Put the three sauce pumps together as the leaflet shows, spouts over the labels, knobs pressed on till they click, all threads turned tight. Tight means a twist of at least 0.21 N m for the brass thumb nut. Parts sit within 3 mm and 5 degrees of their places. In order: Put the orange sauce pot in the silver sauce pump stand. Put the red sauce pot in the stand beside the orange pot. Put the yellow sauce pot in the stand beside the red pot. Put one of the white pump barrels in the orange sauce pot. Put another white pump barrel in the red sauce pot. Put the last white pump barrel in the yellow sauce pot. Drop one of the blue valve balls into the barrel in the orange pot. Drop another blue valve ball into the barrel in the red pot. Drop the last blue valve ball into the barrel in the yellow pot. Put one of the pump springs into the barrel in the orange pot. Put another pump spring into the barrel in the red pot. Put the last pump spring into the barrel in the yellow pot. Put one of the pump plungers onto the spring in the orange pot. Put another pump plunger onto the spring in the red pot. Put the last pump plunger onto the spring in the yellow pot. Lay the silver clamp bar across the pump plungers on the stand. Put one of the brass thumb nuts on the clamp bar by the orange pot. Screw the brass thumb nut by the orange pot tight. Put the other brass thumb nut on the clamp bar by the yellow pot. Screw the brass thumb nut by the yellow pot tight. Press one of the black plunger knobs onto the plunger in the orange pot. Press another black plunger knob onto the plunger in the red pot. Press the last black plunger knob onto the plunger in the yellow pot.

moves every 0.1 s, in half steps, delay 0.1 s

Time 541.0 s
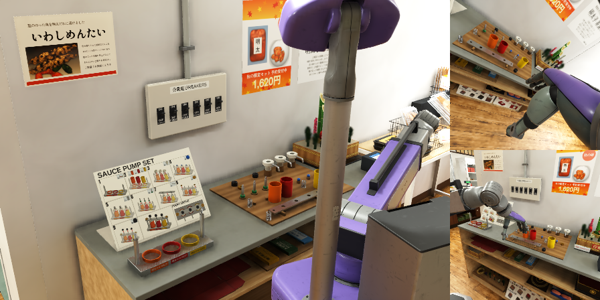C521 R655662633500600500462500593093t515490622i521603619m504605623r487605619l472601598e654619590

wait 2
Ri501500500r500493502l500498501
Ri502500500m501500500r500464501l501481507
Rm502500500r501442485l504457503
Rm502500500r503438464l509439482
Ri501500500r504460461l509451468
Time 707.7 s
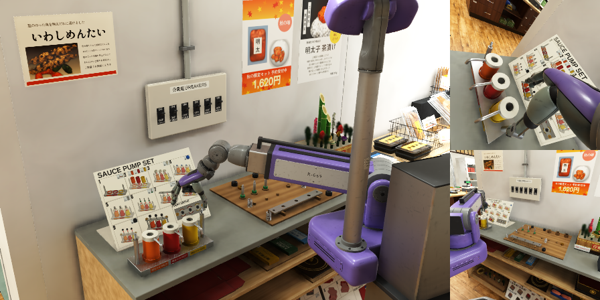C521 R469686606500600500402500522093t515490622i524604619m506605623r491531579l481532570e521638598

hold
B495500500
B483498500
B468497500
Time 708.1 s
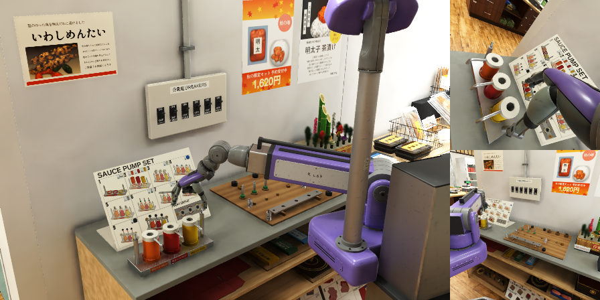C521 R469686605500600500402500522093t515490622i524604619m506605623r491531579l481532570e522638597

B455496500
R504496496 B447495500
B445494500
B449495500
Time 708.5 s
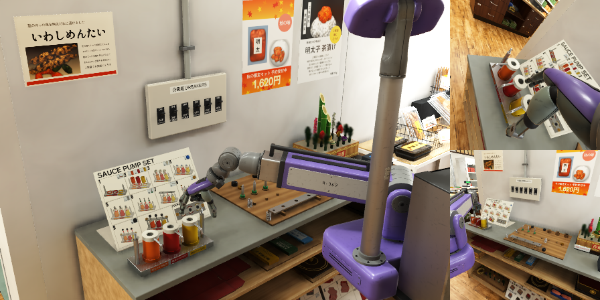C521 R479685587500600500402500522093t515490622i524604619m506605623r491531579l481532570e530638581

B458496500
B471497501
B487499501
hold
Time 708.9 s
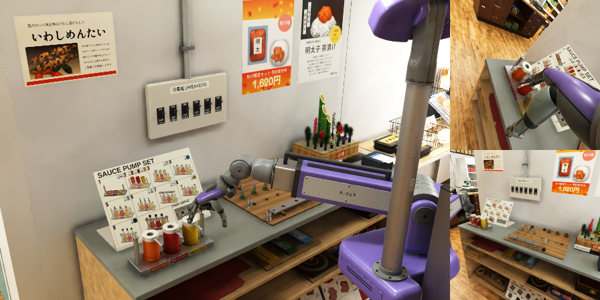C521 R486685573500600500402500522093t515490622i524604619m506605623r491531579l481532570e538638566

hold
hold
hold
R513502519t500504500i500497501m500496500
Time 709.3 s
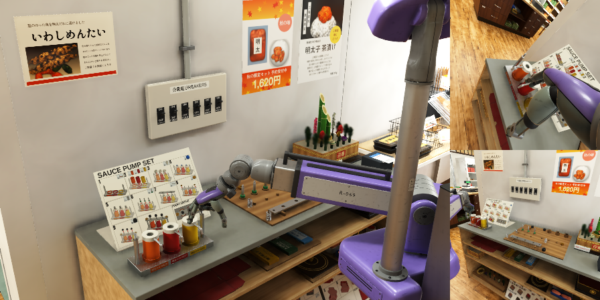C521 R486686573500600500402500522093t515490622i524604619m506605623r491531579l481532570e538638565

R526506540t500507500i500494502m500493500
R542510565t500510500i500491503m500490500
R552512577500498500500t500511500i500490503m500489500
R559514590t500511500i500490502m500489500
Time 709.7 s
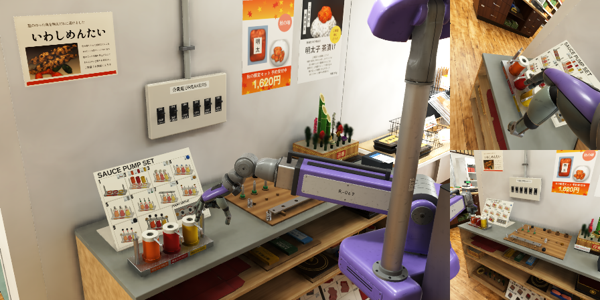C521 R490687580500600500402500522087t515496622i524598621m506599623r491531579l481532570e542639570

R561514592500498500500t500511500i500489501m500489500
R563516594t500510500i500489501m500489500
R564516596t500508500i500489500m500489500
R567516594t500506500i500489500m500489500
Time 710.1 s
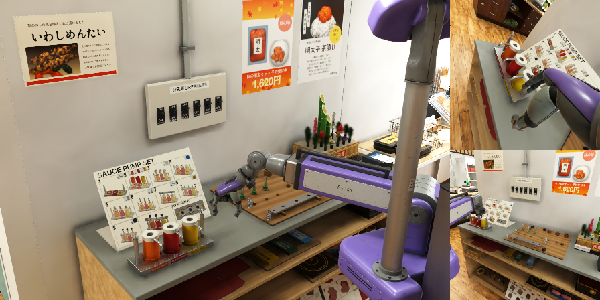C521 R501690598499600499402499520060t515509622i524585623m506585623r491531579l481532570e552642585

R567516592t500505500i500491500m500495500
R569518590t500506500i500497500m500495500
R571518590t500507500i500498500
R573520588502502498500t500499500i500497500r500500499l501500500
